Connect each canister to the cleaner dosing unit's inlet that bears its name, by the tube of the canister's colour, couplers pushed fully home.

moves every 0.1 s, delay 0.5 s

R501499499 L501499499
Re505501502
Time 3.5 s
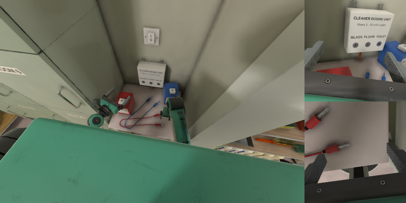C558 R534678322500600500598500482110e548654234 L455637350547507588588506453110e410642210

Re513502503
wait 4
B496500500
B485501500
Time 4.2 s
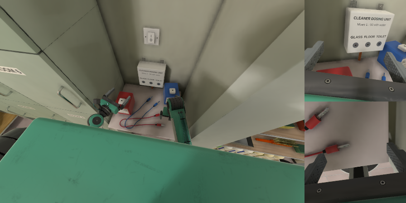C558 R534678322500600500598500482110e551654235 L455637350547507588588506453110e410642210

B470501500
R499498494 B457502500
B447502500
B443503500
B444503500
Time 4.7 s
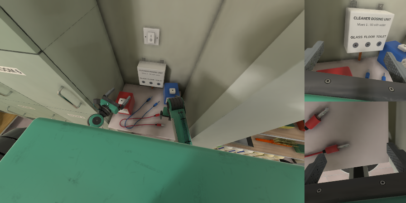C559 R534678321500600499598500482110e551654233 L454637349547507588588506453110e409642208

B451502500
B462501500
B476501500
B490500498
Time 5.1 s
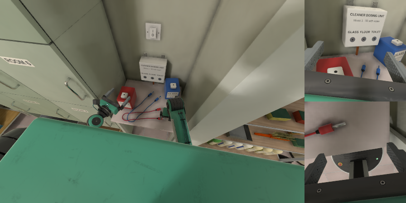C558 R533678321500600500598500482110e550654231 L454636349547507588588506452110e409642207

B493494488
B484486472
B472478455
B464472443
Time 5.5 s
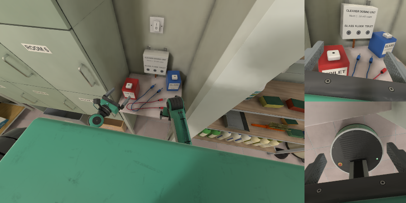C558 R534678322500600500598500482110e551654236 L455636350547506588588506453110e410643212

B459469435
B458468433
B461471437
B468475447
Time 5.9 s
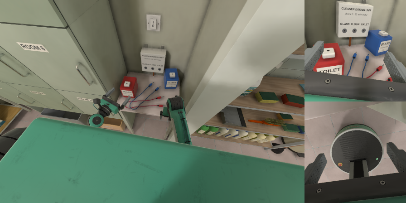C559 R535679320501600499598499482110e554654228 L455638349547507588588506452110e413642207

B477482461
B488490478
hold
hold
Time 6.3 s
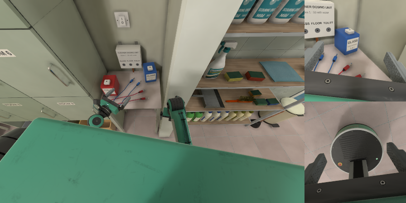C558 R533678322500600500598500482110e551654233 L454636350547507588588506453110e410642211

hold
hold
hold
hold
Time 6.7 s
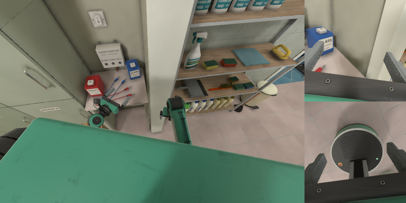C558 R533678322500600500598500482110e550654237 L454636350547507588588507453110e409643212

hold
hold
hold
hold
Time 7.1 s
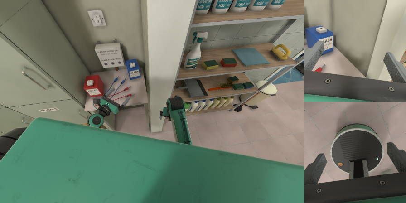C559 R534678321500600499598500482110e551654235 L455637350547507588588506453110e410642210

R501501498 L501501498
R501507498e500507500 L501506498e500507500
R501515499e500516501 L501514498e501517500
R501521499e500522501 L501521499e500522501
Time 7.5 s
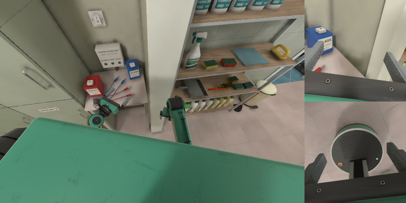C558 R534678322500600500598500482110e551654235 L455637350547507588588506453110e410642211

R500525500e500522499 L501525500e496521501
R500525499e500521499 L500525499e496520501
R501523499e500521499 L500522498e498520500
R501519498e500521500 L501519498e501521500
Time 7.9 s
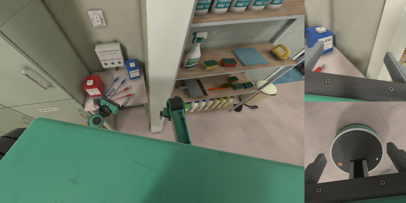C558 R534679322500600500598500482110e551655235 L455637350547507588588506453110e410643211

R501519498e500521501 L502518499e502522500
R501520499e500521501 L501520499e501522500
R501520500e500521501 L501520499e501522500
R500516499e500521502 L500516499e504523500
